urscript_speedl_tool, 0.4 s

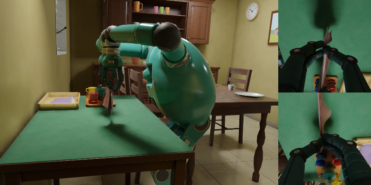R -161 159 1184, -1 100 1, -97 -1 -24, 0, tips 0 -7 145, 12 3 146, -12 4 147. L -113 160 1012, 0 100 0, -97 0 -24, 0, tips 0 5 146, 12 -9 147, -12 -7 147. Base. Camera 1105, 1 17 98, 100 -4 0

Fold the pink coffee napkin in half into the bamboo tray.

speedl(in_tool([0.000, 0.000, 0.000, 0.00, 0.00, 0.00]), a=5) # right
rq_move(255) # right
set_thumb([0.000, 0.000, 0.000]) # right
set_index([0.000, 0.000, 0.000]) # right
set_middle([0.000, 0.000, 0.000]) # right
speedl(in_tool([0.000, 0.000, 0.000, 0.00, 0.00, 0.00]), a=5) # left
rq_move(255) # left
set_thumb([0.000, 0.000, 0.000]) # left
set_index([0.000, 0.000, 0.000]) # left
set_middle([0.000, 0.000, 0.000]) # left
set_base([0.000, 0.001, 0.001])
